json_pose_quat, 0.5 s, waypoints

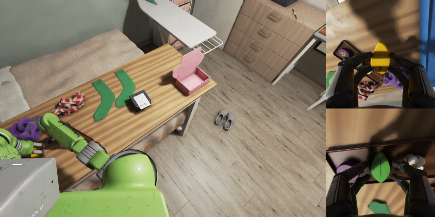R 544 140 28, 9 -6 -99, 77 64 3, 52, tips 18 -34 146, 18 34 147, -18 33 147, -18 -33 147. L 430 270 162, 11 0 -99, 0 100 0, 35, tips 18 26 146, 18 -25 146, -18 -26 146, -18 26 146. Base. Camera -11 -226 1057, 49 -21 -85, -31 -95 5
{"right": {"position": [0.544, 0.140, 0.028], "rotation": [0.054, 0.425, 0.903, -0.009], "gripper": 0.052, "thumb": [0.018, -0.034, 0.146], "index": [0.018, 0.034, 0.147], "middle": [-0.018, 0.033, 0.147], "ring": [-0.018, -0.033, 0.147]}, "left": {"position": [0.430, 0.270, 0.162], "rotation": [0.053, 0.001, 0.999, -0.001], "gripper": 0.035, "thumb": [0.018, 0.026, 0.146], "index": [0.018, -0.025, 0.146], "middle": [-0.018, -0.026, 0.146], "ring": [-0.018, 0.026, 0.146]}, "base": [0.000, 0.000, 0.000]}

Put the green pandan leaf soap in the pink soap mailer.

{"right": {"position": [0.543, 0.140, 0.022], "gripper": 0.045, "thumb": [0.018, -0.029, 0.146], "index": [0.018, 0.028, 0.147], "middle": [-0.018, 0.027, 0.147], "ring": [-0.018, -0.027, 0.147]}, "left": {"gripper": 0.020, "thumb": [0.019, 0.014, 0.142], "index": [0.019, -0.008, 0.141], "middle": [-0.017, -0.007, 0.140], "ring": [-0.017, 0.008, 0.141]}}
